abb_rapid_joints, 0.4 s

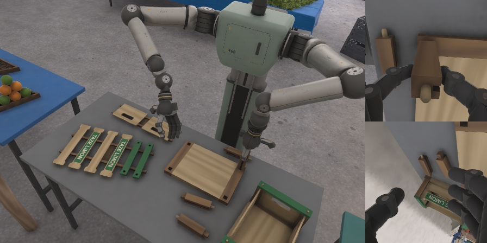R joints 100 57 -121 122 -19 -22 -35, 580 -126 1008, 58 47 -66, -81 25 -53, 53, tips 0 -36 145, 23 35 146, 0 35 147, -23 35 147. L joints 107 38 -126 121 -61 -1 -13, 429 189 923, -1 -1 -100, 100 -2 -1, 22, tips 0 21 144, 23 -85 142, 0 -19 146, -23 -85 142. Torso joints 789. Base. Camera 1241 265 1827, -65 -32 -69, -49 87 6
T_ROB_R: MoveAbsJ [100.3,56.7,-121.5,122.0,-19.5,-22.2,-34.7], vmax, fine, tool0;
T_ROB_R: g_MoveTo 53.5;
T_ROB_R: Set_thumb [0.0,-36.5,145.3];
T_ROB_R: Set_index [23.0,34.6,146.5];
T_ROB_R: Set_middle [0.0,34.7,146.7];
T_ROB_R: Set_ring [-23.0,34.6,146.7];
T_ROB_L: MoveAbsJ [106.6,37.9,-125.6,121.1,-61.5,-0.6,-12.6], vmax, fine, tool0;
T_ROB_L: g_MoveTo 22.4;
T_ROB_L: Set_thumb [0.0,20.9,143.8];
T_ROB_L: Set_index [23.0,-85.1,142.3];
T_ROB_L: Set_middle [0.0,-19.2,145.8];
T_ROB_L: Set_ring [-23.0,-85.2,142.3];
Set_torso [788.5];
Set_base [0.0,0.0,0.0];

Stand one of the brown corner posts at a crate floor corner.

T_ROB_R: MoveAbsJ [100.4,56.7,-121.4,122.1,-19.6,-22.1,-34.6], vmax, fine, tool0;
T_ROB_R: g_MoveTo 53.2;
T_ROB_R: Set_thumb [0.0,-36.4,145.4];
T_ROB_R: Set_middle [0.0,34.5,146.6];
T_ROB_R: Set_ring [-23.0,34.9,146.7];
T_ROB_L: MoveAbsJ [104.9,37.8,-125.5,120.4,-61.3,-1.9,-13.2], vmax, fine, tool0;
T_ROB_L: g_MoveTo 7.5;
T_ROB_L: Set_thumb [0.0,-4.7,131.7];
T_ROB_L: Set_index [23.0,-84.8,142.5];
T_ROB_L: Set_middle [0.0,19.3,124.2];
T_ROB_L: Set_ring [-23.0,-84.8,142.5];
